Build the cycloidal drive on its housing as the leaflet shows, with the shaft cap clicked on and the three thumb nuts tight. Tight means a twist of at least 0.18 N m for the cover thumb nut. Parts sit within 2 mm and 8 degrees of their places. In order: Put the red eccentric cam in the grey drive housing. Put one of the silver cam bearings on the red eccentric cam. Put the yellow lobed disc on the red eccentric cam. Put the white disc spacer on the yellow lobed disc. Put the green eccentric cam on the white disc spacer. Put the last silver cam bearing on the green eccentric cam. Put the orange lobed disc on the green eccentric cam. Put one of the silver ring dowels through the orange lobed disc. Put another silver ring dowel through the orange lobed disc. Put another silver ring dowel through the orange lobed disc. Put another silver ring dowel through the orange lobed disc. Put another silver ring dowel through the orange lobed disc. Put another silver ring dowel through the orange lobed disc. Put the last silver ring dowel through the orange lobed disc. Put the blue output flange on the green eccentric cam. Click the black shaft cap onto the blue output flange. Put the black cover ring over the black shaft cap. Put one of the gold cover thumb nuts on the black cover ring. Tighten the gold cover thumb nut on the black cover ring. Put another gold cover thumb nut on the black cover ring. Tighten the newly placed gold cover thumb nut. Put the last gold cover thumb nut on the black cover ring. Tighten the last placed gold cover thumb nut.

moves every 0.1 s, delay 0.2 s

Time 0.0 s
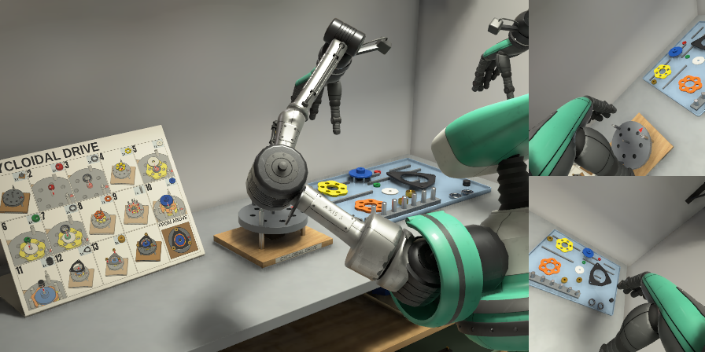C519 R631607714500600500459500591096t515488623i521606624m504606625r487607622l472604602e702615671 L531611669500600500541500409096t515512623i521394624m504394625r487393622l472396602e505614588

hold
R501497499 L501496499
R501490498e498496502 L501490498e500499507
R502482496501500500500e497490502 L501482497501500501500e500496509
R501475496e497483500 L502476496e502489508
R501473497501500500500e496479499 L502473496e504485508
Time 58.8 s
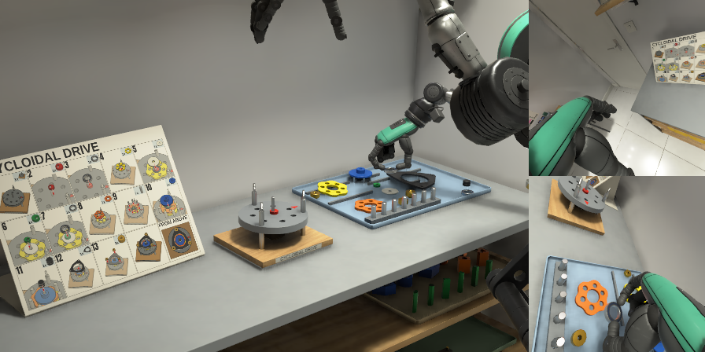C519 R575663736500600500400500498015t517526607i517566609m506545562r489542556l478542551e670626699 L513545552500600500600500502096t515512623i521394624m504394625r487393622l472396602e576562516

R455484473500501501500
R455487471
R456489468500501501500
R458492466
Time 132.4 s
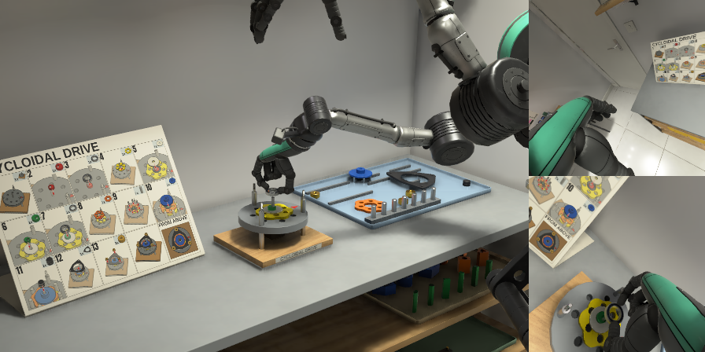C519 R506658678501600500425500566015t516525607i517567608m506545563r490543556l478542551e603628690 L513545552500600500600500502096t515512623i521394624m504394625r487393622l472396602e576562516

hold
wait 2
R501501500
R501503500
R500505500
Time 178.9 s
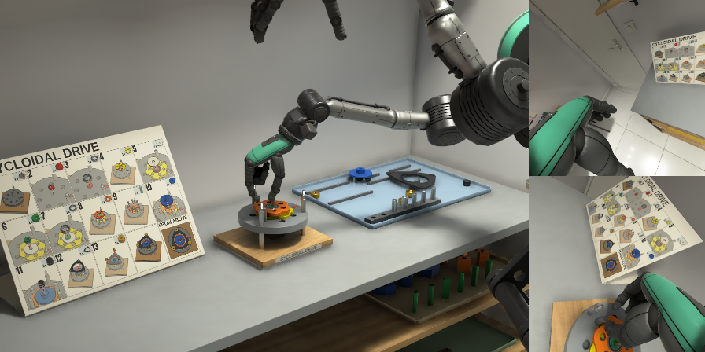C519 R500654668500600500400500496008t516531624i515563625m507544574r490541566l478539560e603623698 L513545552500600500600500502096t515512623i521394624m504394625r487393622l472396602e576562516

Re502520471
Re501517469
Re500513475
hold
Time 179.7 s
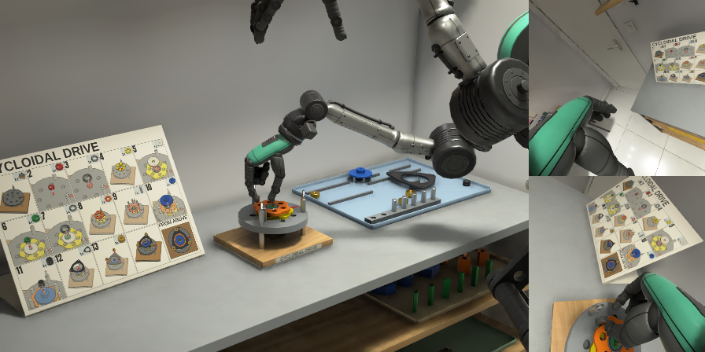C519 R500654667500600499400500496008t515531624i515563625m507544574r490541566l478539560e603632683 L513545552500600500600500502096t515512623i521394624m504394625r487393622l472396602e576562517

R502496501t500497500i500502500
R504490502
R512487507
R522488514
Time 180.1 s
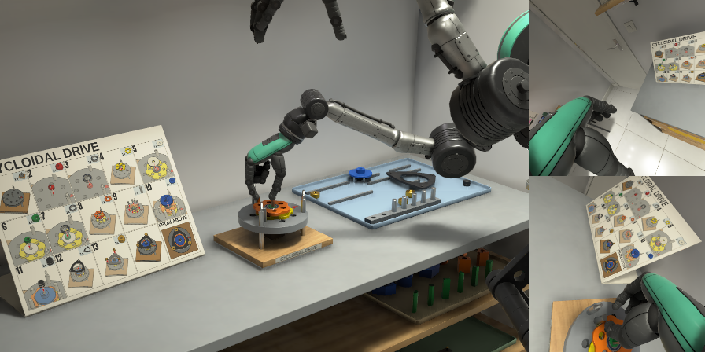C519 R501652668500600500400500496011t515529624i516565625m507544574r490541566l478539560e603632683 L513545552500600500600500502096t515512623i521394624m504394625r487393622l472396602e576562517

R532491520
R539493525500500500500
R543496527
R545498528
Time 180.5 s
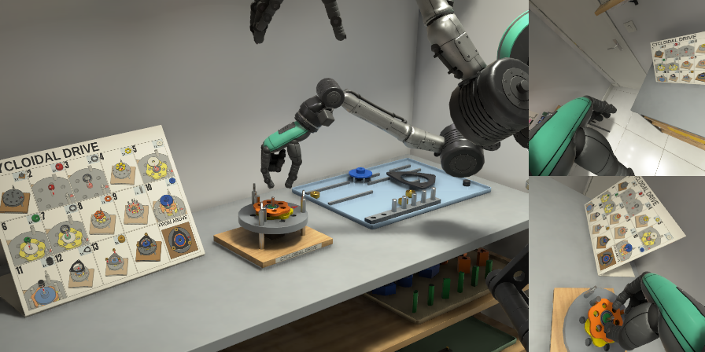C519 R513648676500600500400500496012t515528624i516565625m507544574r490541566l478539560e613634690 L513545552500600500600500502096t515512623i521394624m504394625r487393622l472396602e576562517

R545500529e543504512
R545503529e544503508
R545506529e546502505
R545509529501499499500e547500502
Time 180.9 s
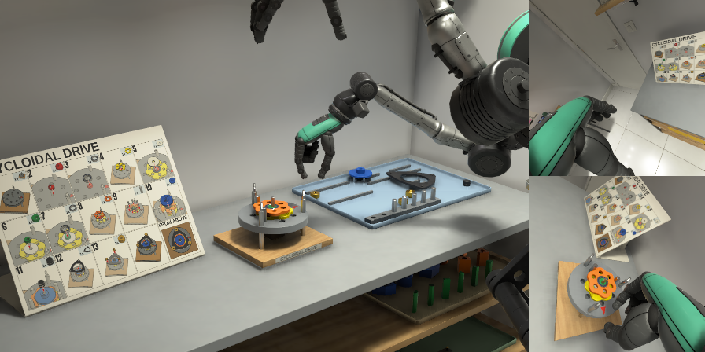C519 R532648688499600499400499496012t515528624i516565625m507544574r490541566l478539560e632636695 L513545552500600500600500502096t515512623i521394624m504394625r487393622l472396602e576562516

R544512528
R544516528
R543519528
R542520527
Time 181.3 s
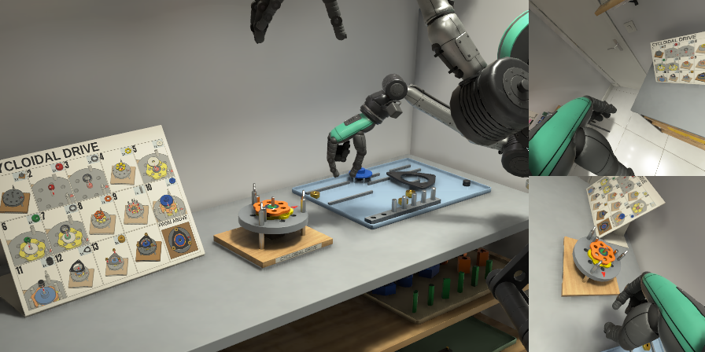C519 R551653700499600500400499496012t515528624i516565625m507544574r490541566l478539560e652636694 L513545552500600500600500502096t515512623i521394624m504394625r487393622l472396602e576562516

R541521527
R540522526
R536521524
R530519520
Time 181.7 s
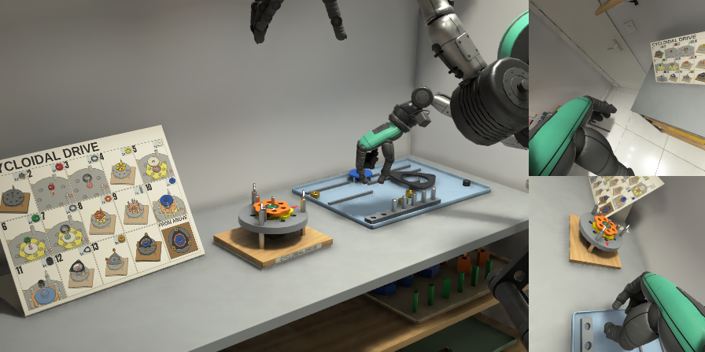C519 R569662712500600500400500496012t515528624i516565625m507544574r490541566l478539560e669634688 L513545552500600500600500502096t515512623i521394624m504394625r487393622l472396602e576562516

R522516515
R515515510
R508510505
R503505502
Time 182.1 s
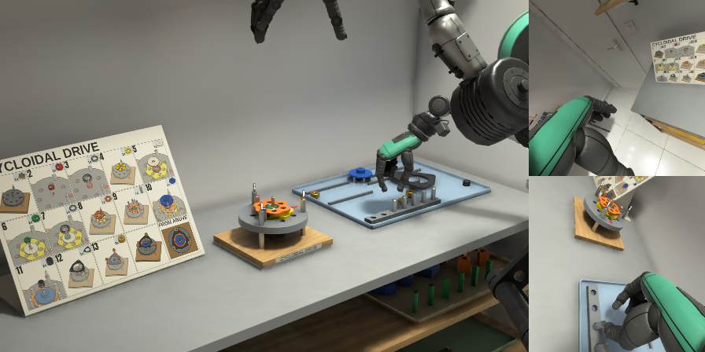C519 R579669718500600500400500496012t515528624i516565625m507544574r490541566l478539560e676632684 L513545552500600500600500502096t515512623i521394624m504394625r487393622l472396602e576562516

hold
hold
hold
R500503498500496500500
R500507497500493500500
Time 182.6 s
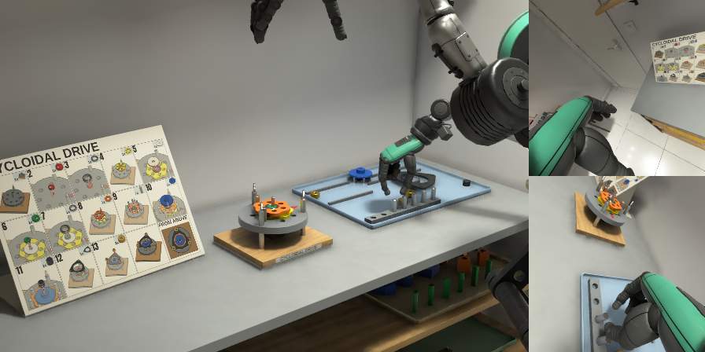C519 R580670719500600500400500496012t515528624i516565625m507544574r490541566l478539560e677632683 L513545552500600500600500502096t515512623i521394624m504394625r487393622l472396602e576562516

R501509499500495500500
R500509500
R500509500
R500509500
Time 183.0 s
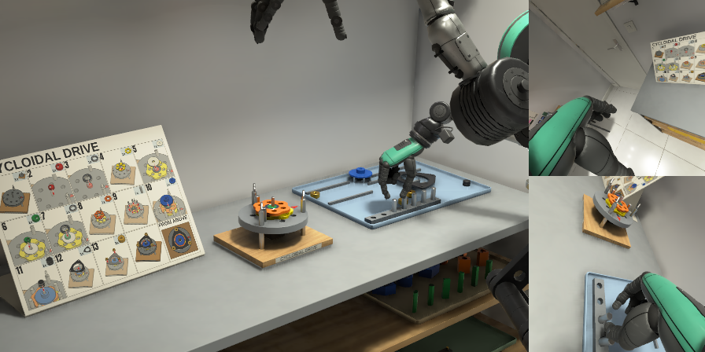C519 R580673718500600500401500489012t515528624i516565625m507544574r490541566l478539560e677631684 L513545552500600500600500502096t515512623i521394624m504394625r487393622l472396602e576562516

R500506500
hold
hold
hold
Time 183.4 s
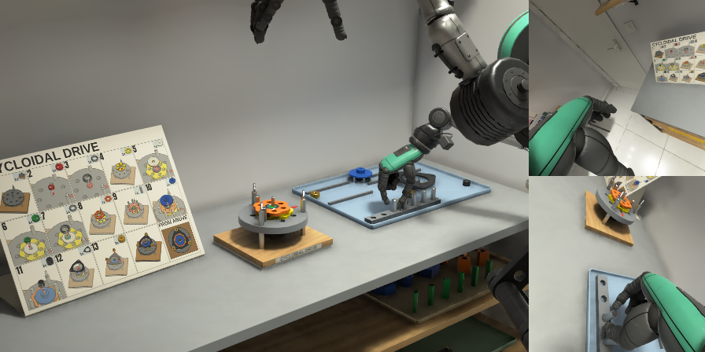C519 R580676718500600500401500489012t515528624i516565625m507544574r490541566l478539560e676632684 L513545552500600500600500502096t515512623i521394624m504394625r487393622l472396602e576562516

Rt500505500i500495500
hold
Rt500505500i500495500
Rt500504500i501495500
Rt500504500i501495500
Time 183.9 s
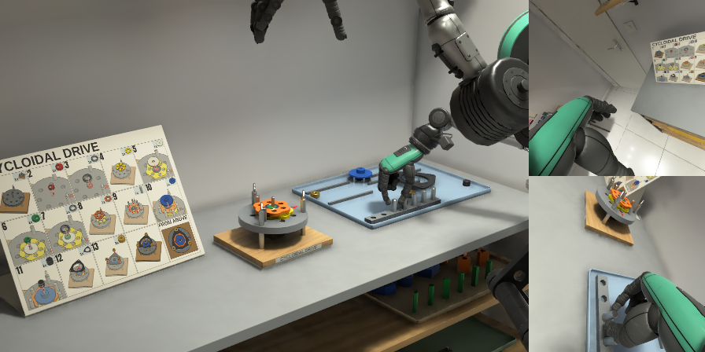C519 R580676718500600500401500489005t515532624i516561626m507544574r490541566l478539560e676632683 L513545552500600500600500502096t515512623i521394624m504394625r487393622l472396602e576562516

Rt500504500i501495500
Rt500501499i500498499
Rt500505498i501494497m500500499r500500499l500500499
Rt500508497i501491496m500500497r500500497l501500497
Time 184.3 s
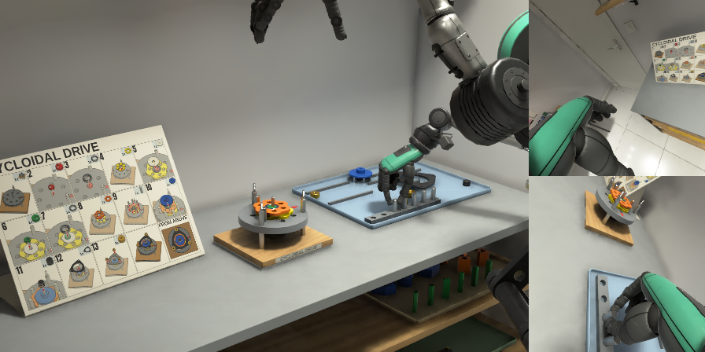C519 R580676718500600500401500489002t515534625i516558626m507544574r490541566l478539560e676632683 L513545552500600500600500502096t515512623i521394624m504394625r487393622l472396602e576562516

Ri501492497
Rt501508498m500500497r500500497
Ri501493498m500500497r500500497l501501497
Rm500500497
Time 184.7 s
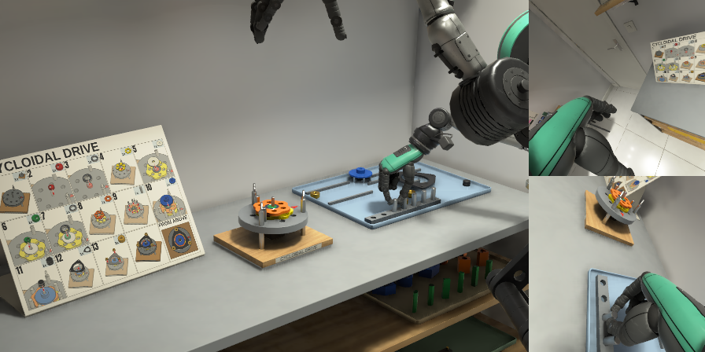C519 R580676718500600500401500489001t515534624i516557625m507544571r490540563l479539557e676632683 L513545552500600500600500502096t515512623i521394624m504394625r487393622l472396602e576562516

Rm500500497r500500497
Rm500500497r500501497l500500498
R500495500
R500488500m500500497r500501497l500500498
R499479498500498500500
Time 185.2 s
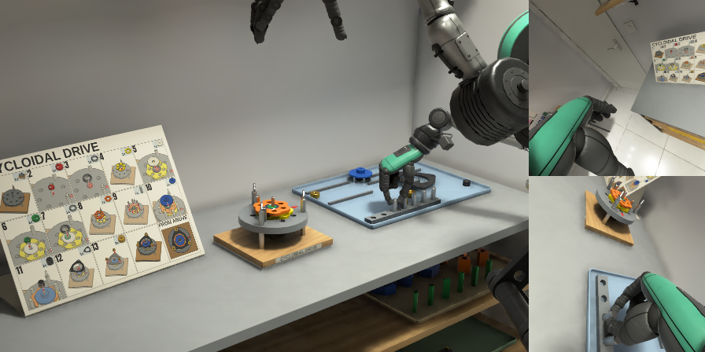C519 R580676718500600500401500489001t515535624i516557625m507544567r490541559l479540554e676632684 L513545552500600500600500502096t515512623i521394624m504394625r487393622l472396602e576562516

R495472496500495500500m500500497r500501498l500501498e496498510
R488471491500490500500
R478474485500486499500
R471478480500483499500
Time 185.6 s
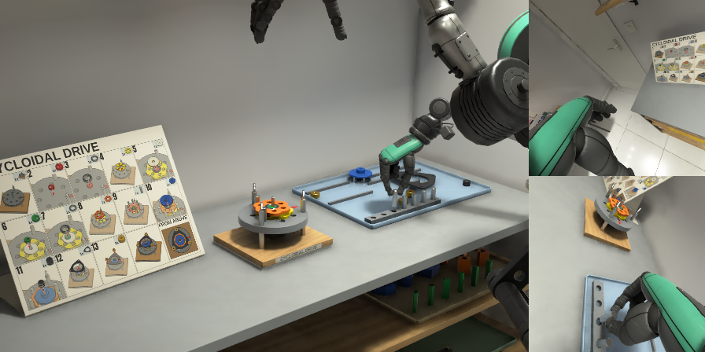C519 R579667717499600500401499484001t515535624i516557625m507544564r490542557l479541552e675631688 L513545552500600500600500502096t515512623i521394624m504394625r487393622l472396602e576562516

R467481478500482500500
R466484476500481500500
R466485476500482500500
R466485476500482500500
